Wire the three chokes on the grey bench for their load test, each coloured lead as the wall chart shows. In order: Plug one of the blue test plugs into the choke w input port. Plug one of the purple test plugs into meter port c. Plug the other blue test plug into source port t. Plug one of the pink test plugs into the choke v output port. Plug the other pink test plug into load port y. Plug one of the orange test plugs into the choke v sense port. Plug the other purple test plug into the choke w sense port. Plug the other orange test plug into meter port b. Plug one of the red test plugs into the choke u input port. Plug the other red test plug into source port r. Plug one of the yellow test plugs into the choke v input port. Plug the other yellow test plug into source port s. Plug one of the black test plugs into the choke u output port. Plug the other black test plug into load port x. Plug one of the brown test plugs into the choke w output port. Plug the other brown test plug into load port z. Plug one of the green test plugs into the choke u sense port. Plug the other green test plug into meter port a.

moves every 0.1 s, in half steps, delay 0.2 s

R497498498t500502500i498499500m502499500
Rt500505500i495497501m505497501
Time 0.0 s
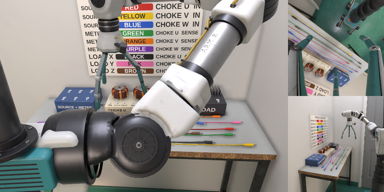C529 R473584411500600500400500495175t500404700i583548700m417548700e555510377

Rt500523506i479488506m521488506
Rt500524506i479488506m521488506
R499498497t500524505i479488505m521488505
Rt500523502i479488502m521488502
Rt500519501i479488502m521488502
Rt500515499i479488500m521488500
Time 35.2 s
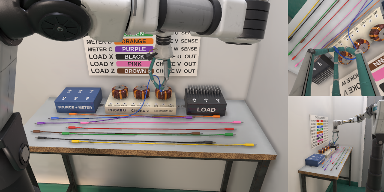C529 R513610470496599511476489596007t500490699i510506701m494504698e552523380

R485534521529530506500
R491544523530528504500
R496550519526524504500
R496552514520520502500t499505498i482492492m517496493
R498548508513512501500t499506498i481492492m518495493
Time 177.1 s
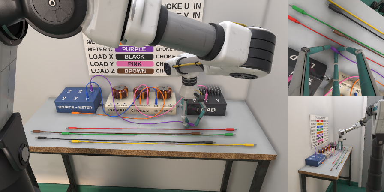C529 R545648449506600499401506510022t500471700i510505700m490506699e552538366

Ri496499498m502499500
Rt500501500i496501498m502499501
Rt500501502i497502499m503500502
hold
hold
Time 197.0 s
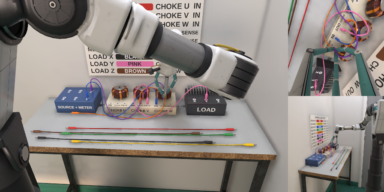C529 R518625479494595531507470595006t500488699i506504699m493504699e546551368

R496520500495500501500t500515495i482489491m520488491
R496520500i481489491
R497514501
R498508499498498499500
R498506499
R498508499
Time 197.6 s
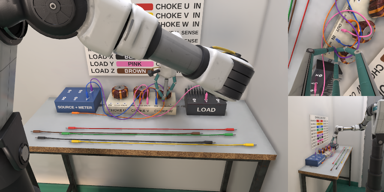C529 R518629479493596528508472596005t500488699i506504699m494504699e544553369

R498510499
hold
hold
hold
R498508496t500516494i480488490m521487490
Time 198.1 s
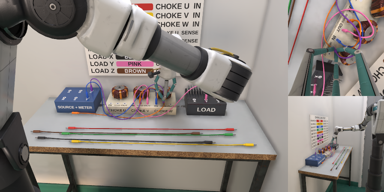C529 R518631479493596528507473596005t500488699i506504699m494504699e544554370

R497512493t500517494
R497516493
R497520493
R499520495
R497522493
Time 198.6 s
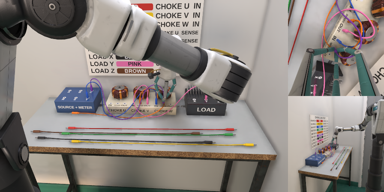C529 R518632479493596528507473596005t500488698i506505699m494505699e543555370

R497524493
R497526493
R497526493
hold
hold
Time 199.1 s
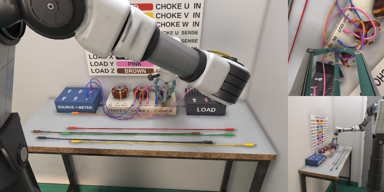C529 R517634479493596528507472596005t500490697i504507698m496507699e543555369

hold
hold
R500516496
R500518496
hold
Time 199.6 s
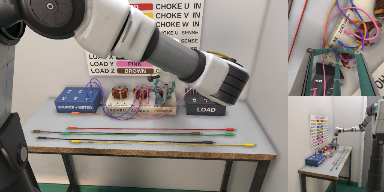C529 R517635479493596528507472596004t500491697i505505698m497509698e543556369

hold
hold
hold
R505504496t500510497i484494494m512487493
R505500496t500503500i494499498m502493498
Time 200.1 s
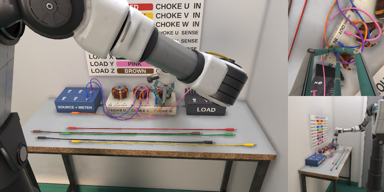C529 R516636479492596528507473596000t500493697i504499697m503508697e542557369

Rt500495502i505506502m490500502
R505498496t500493502i509508502m486502502
Rt500493502i509509502
R500494496i508506502m490499502
R497486498493502496500t500495502m495497501
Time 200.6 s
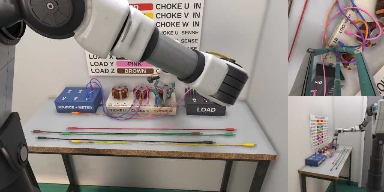C529 R517636479493596528507473596011t500488699i509505699m493510699e543556369

R497478501485502494500t500495501i504502501m498497500
R495470504479502492500t500495501
R497468505476502493500t500500499
R495468504475502492500t500502500i500499500
R498470503477502491500
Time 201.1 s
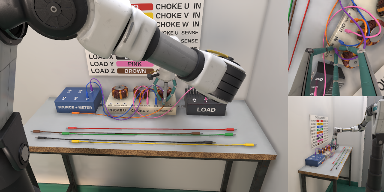C529 R518633479496598519507481598021t500482700i516510700m487507699e540556376

R496476502485500494500i499499500
Ri498499499
hold
hold
Ri499499500
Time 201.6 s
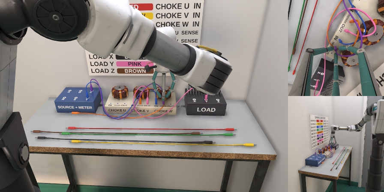C529 R518629479501600507507493599019t500485700i515508700m487507699e537556383

Rt500509499i492495500m507496500
hold
Rt500507500i494497500
Rt500503500
Rt500504500i496499500m504498500
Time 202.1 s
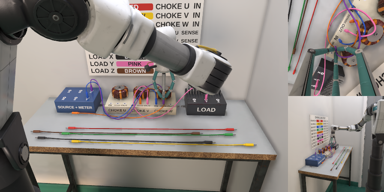C529 R518629479501600507507493599005t500491699i508504699m492504699e537556383

Rt500506499i494498499m506497499
Rt500507499i493497499m508496499
Rt500507498i491496498m509495498
Rt500507496i490495496m510494496
Rt500507495i489494495m510493494
hold
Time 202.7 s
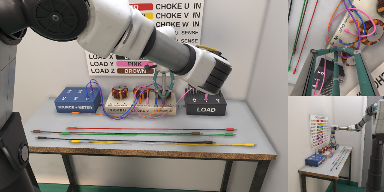C529 R518629479501600507507493599002t500493701i507504701m493504701e537556383

hold
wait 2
R499506497
R499512495
R499518495
R497524493t500501502i499499499m502499500
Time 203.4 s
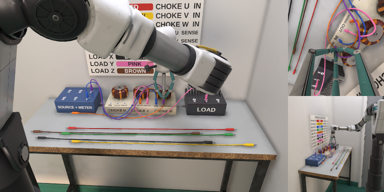C529 R518629479501600507507493599002t500493699i506503700m493503700e537556383

R496528495t500501503i498499499m503499500
R497530493497500501500t500503503i497498499m505498500
Ri495496499m506497500
Rt500505500i494493499m507494500
R497526493t500507496i492492499m508493499
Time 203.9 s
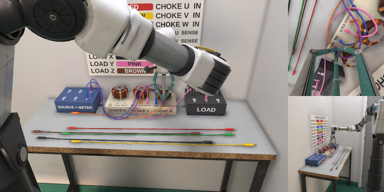C529 R518630479501600508507492599005t500491702i508505699m493505700e537557383

hold
Rt500503496m504498497
Rt500502499i494499498
R496500495t500496499i498504498m500503497
R496494495t500491500i502508498m496505498
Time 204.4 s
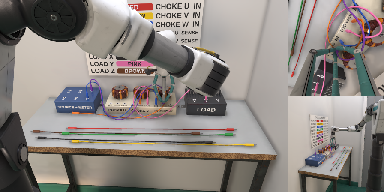C529 R518633478501600507507493599005t500493700i510501701m491503701e536557383

R497488498t500490499i503508497m496505498
R497486498t500496500m497504499
R497488498i503503499m499501500
Rm500499501
R498490499i501501501
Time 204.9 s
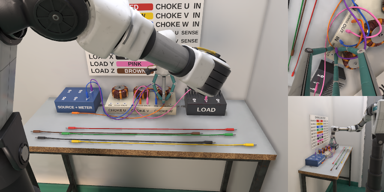C529 R518632478500600507507493600019t500483699i512509698m487508698e537557383

R498486499i500500502
R498482499i500499501
R499482502i500498501
R499484502i499498500
Ri499498500
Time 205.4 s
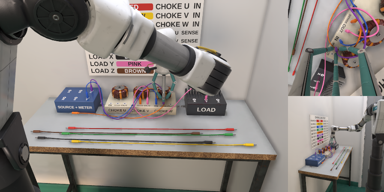C529 R518630478500600507507493600019t500485699i514510699m487508699e537556383

hold
hold
Rt500505500i496498500m504498500
Rt500509500i490494498m511494498
hold
Ri494496499m506496499
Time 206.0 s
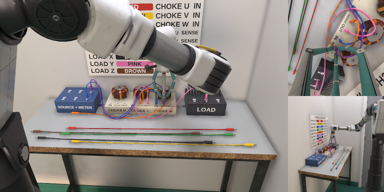C529 R518629479500600507507493600013t500487699i511507699m489507699e537556384

Rt500504500i493496499m507496499
Rt500505500i490495498m510494498
Rt500507499i486493496m513493496
Rt500509497i483492493m516492493
Rt500510496i481491492m518491492
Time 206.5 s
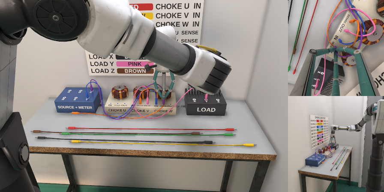C529 R518628479501600507507493600002t500492701i506503700m494503700e537556384

Rt500512494m519492491
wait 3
R498508496
R499514495
R497522493
R497528493
R497532493
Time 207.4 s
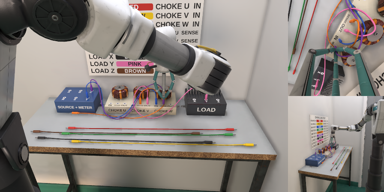C529 R518629479501600507507493599002t500492699i506503700m494503699e537556384

R497536493t500502501i495497497m506497498
R495540492i492495496m509496497
R495540492t500503502i490493495m512494496
R497538493t500504502i486490494m515491495
Rt500509499
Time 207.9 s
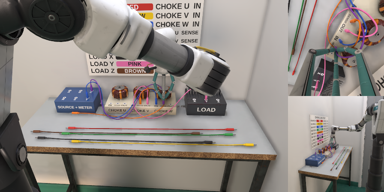C529 R518631479501600508507492599004t500490701i507504697m494503697e537557383

Rt500514495i486492496m511494497
hold
hold
R496522491t500500497i502501502m496502503
R496510491t500493497i508505503m490505503
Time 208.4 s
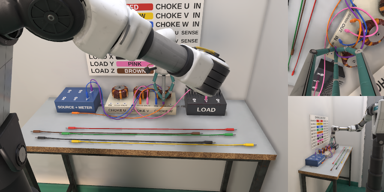C529 R518631479501600509507491599003t500491702i507504697m495504697e537557383

R497502493t500490497i510506503m488506503
R498494496i509505502m490505502
R497482498t500498500i506503501m498501500
R495488497t500501501i501500500m502499500
R497498501t500502501i498499499m503498499
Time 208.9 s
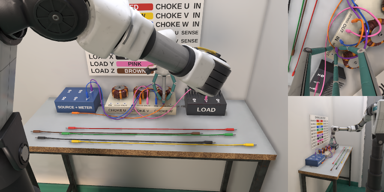C529 R518632478500600506507494600027t500481698i517510700m482510701e537557383

R498508503i497498499
R499508502
hold
hold
hold
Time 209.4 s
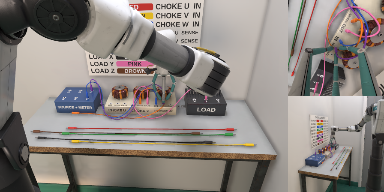C529 R518632479500600507507493600022t500483699i515509700m485508700e536557383

Rt500505500i495497500m505498500
hold
Rt500505500i495497500m505498500
Rt500505500i495497500m505497500
Rt500505500i495497500m504497500
Rt500501500i499499500m505497500
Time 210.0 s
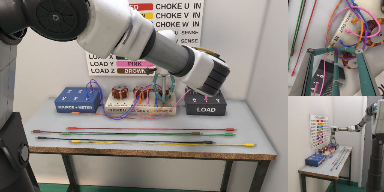C529 R518632479500600507507493600010t500489699i510506700m491506700e536557383

Rt500507497i491495496m508495496
Rt500513495i483490492m516490492
Rm516490492
Ri483490493m516491493
hold
Rt500512496
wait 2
R498492499
R498488499
R498480499
R499474497t500514495i481489492m518490492
R498468496t500516494i479488490m520489491
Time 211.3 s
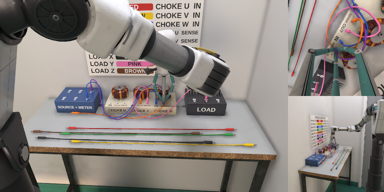C529 R518632479500600506507494600006t500491699i509505700m492504699e536557383

R498472496t500517493i477487489m522487490
R497478498
R498482499
R499488497
hold
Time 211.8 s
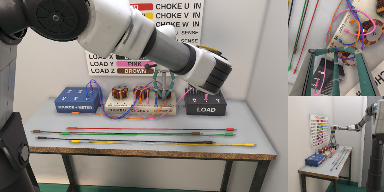C529 R518627479500600507507493600005t500492699i508506700m492505699e537555384

hold
hold
R499508497500500504500
R500518496502500508500
R500520496
R500514496
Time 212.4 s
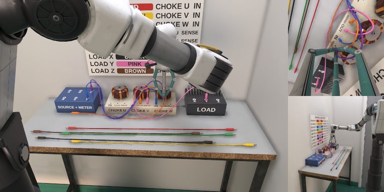C529 R518627479499600507507493600005t500492699i508506700m492505699e538556383

R499508497
R499508497
R499508497
R499508497
R498508496
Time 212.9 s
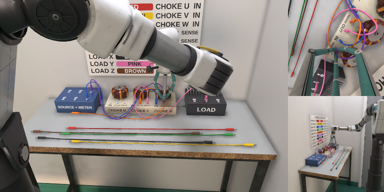C529 R518631479497600508508493599005t500492699i508506700m492505699e538556382

hold
hold
hold
R498508496t500517494i476485489m523486489
R498514496
R497518493
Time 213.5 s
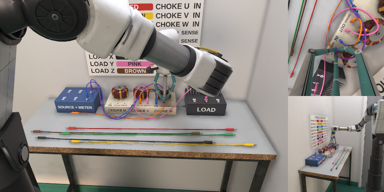C529 R518631479497600508507492599005t500492698i508506700m492505699e537557382

R497518493t500517493i476485488
R497520493
R497524493
R497528493
R497530493
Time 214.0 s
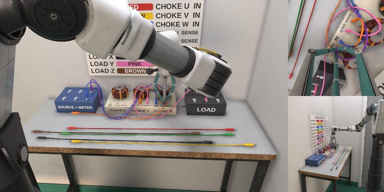C529 R518633478497600508508492599005t500493698i508506700m493505699e537557382

hold
hold
R497516493i476485489
R497508493t500510497i484489493m515490493
R497502493t500498500i497497498m502498498
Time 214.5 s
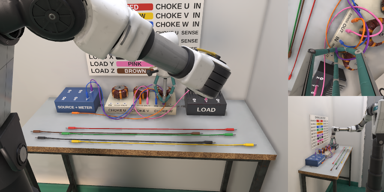C529 R518634478497600509508491599005t500493698i508506699m493505699e537558382

R497496493t500489501i507503500m492504500
R497480493t500488502i508503500m491504501
R496458491t500490501i509503500m490504501
R498430485t500497500i506503500m496502500
R494414475503500499500i502501500
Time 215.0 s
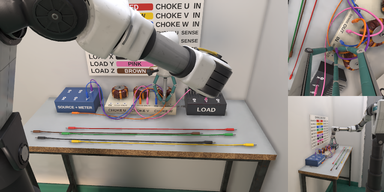C529 R518632478497600508508493599025t500481700i516509699m484509699e538557381

R488406462505500499500t500501500i499500500m501500500
R475410455507500500500
R455426459507500500500
R429450467507500500500
R403476479508500498500
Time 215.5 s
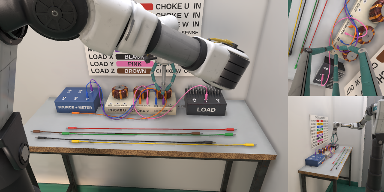C529 R516615472498599511508489599026t500481699i517510699m483510699e544549377

R383496486508500498500
R372506492508500498500
R369508494507500500500
R369510494507500500500
R369510494510500499500
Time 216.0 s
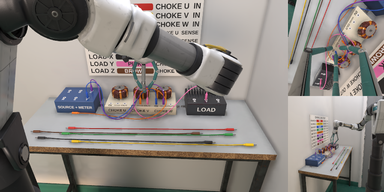C529 R493612469499598517507483598026t500481699i517510699m483510699e541554378

R369510494510500499500
R370510492510500499500
R370510492510500499500
R370510492510500499500
R369508494510500499500
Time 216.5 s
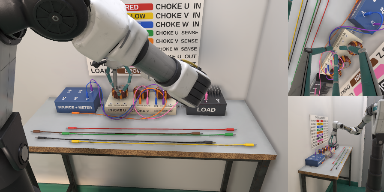C529 R465614468500597524507476597026t500481699i517510699m483510699e526567386

R369510494508500498500
R369512494508500498500
R373516494510500499500e412532531
R379528496510500499500e418528524
R386540500510500499500e423524517
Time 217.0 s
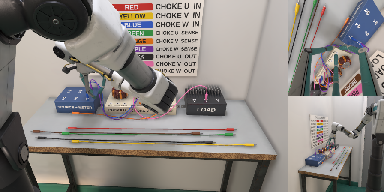C529 R436617468502595530507470595026t500481699i517510699m483510699e506578395

R396558506510500499500
R406570509510500499500
R420570509
R438560507507500500500
R461536503
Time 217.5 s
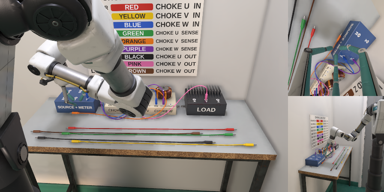C529 R413629470503593536507463593026t500481699i517510699m483510699e488584399

R482518499
hold
hold
hold
Rt500506500i494497500m506497500
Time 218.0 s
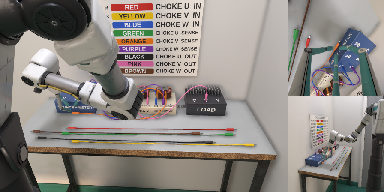C529 R407635471503592539507461592026t500481699i517510699m483510699e481586398

hold
hold
Rm501499500
hold
hold
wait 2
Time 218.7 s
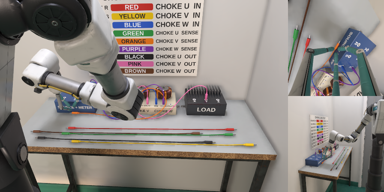C529 R407635471503592539507461592014t500487699i511507699m489507699e481586398

hold
Rt500517495
hold
Rt500516495
Rt500507498
Rt500504499
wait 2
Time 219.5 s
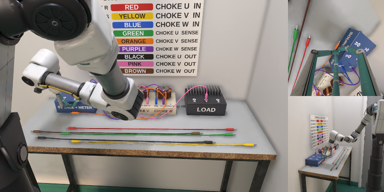C529 R407635471503592539507461592009t500506694i511507699m489507699e481586398

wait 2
R499518506514500499500
R500540512527500498500
R501556514534500497500
R501554514532500498500e518510474
R499544513e514506485
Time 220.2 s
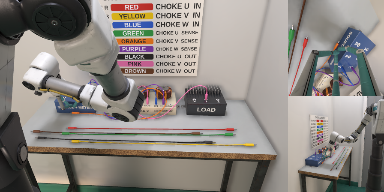C529 R407638473504589545507455589010t500508693i511507699m489506699e482587396

R499532509510498499500
R500520504
R498512499
R499508495i501500501
R500508493
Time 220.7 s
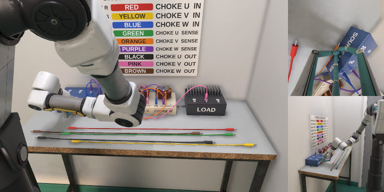C529 R407647476505582557506443582010t500508693i511507699m489507699e484589392

R499506490i502498502m501498501
R500506488i502495502m501496501
R499506486i503493501m501493500
R498506485i504490500m501491499
R499500490
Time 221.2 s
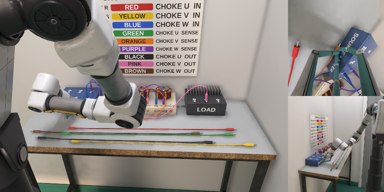C529 R407647475504582558506442581011t500508693i511508700m489508700e484590391

R499488497i499505499m500504500
R499484506i497507499
R501490514m499505500
R500500516
R500506512
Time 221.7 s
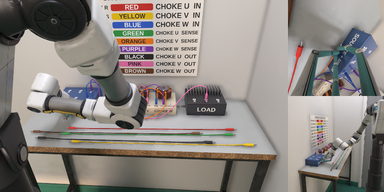C529 R407646474504582557506443582009t500508693i512506699m489505700e484590391

R498508503
R498510499
R499512497i501500502m501500500
R499510495m502499500
R500510488i503499503m504499500
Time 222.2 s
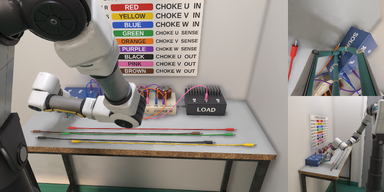C529 R407647476504582557506443582011t500508693i511507699m488507700e483589392

R500510481i504497503m505497499
R498510476i505495503m507495498
R498508473e510502492
R498494480i499497497m498500500
R499472486497500501500i496501496m498501500
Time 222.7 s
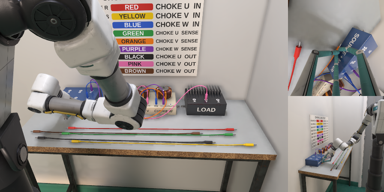C529 R407648473504582557506443582010t500508693i514505702m490506700e484590390

R504456486490500501500i497502497
R509448485480500502500i500502500
R513444482471500501500
R515448479467500501500i500501501
R510462483474500501500
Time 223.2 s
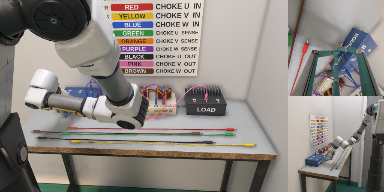C529 R408643470504585553506447585010t500508693i511506699m489506700e485589391

hold
R499492495
hold
hold
Rt500486506
